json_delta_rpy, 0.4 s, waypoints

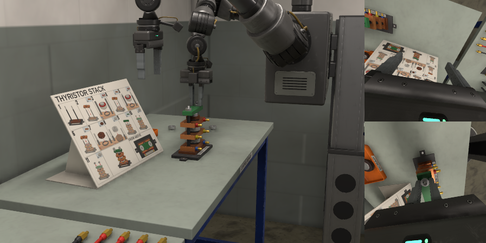R 414 -42 179, 0 0 -100, -100 2 0, 21. L 449 311 328, 0 0 -100, 0 100 0, 110. Base. Camera -77 1574 487, 31 -92 -22, -95 -32 0

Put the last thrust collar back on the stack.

{"right": {"position": {"x": -0.1, "y": 0.0, "z": -0.1}, "grip": 0.33}, "left": {"position": {"x": -0.1, "y": 0.0, "z": 0.0}}, "base": {"forward": 0.1, "left": 0.0, "turn_left": 0.0}}
